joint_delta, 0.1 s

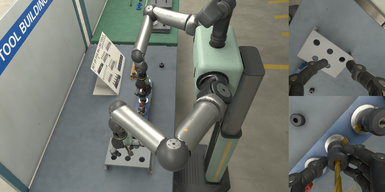R joints 90 36 -117 116 -64 -12 -60, 421 -161 146, 1 1 -100, -68 -74 -1, 33, tips 0 -24 144, 23 18 145, 0 26 147, -23 17 145. L joints 121 63 -122 118 -80 9 -7, 452 351 315, 1 0 -100, 85 52 1, 32, tips 0 26 145, 23 -103 129, 0 -24 146, -23 -102 129. Torso joints 896. Base. Camera 259 891 1346, 9 -65 -75, -99 -9 -5

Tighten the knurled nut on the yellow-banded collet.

R475509533495472493756485t500511497i500498500m500489498r500500500 L500500500501500500501501t500500500i500500500m500500500 B500500500
